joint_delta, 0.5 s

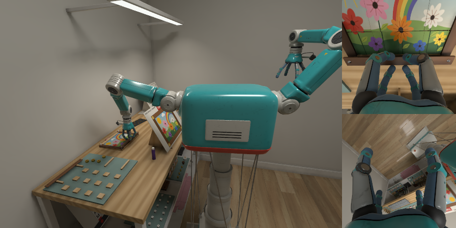R joints 18 146 1 107 -31 93 105, 279 -395 464, 0 0 -100, 0 100 0, 126, tips 0 -73 123, 72 0 123, 0 72 123, -72 0 123. L joints 3 111 -52 101 -71 39 28, 225 633 38, 0 0 -100, 81 58 -1, 26, tips 0 20 122, 21 0 123, 0 -20 122, -20 0 122. Torso joints 521. Base. Camera -889 111 654, 92 17 -35, 17 -99 -4

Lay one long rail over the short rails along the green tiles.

Ri500500500r500500500 L499486500492486500506485t500494498i489500496m500510496r509500496 B500500500
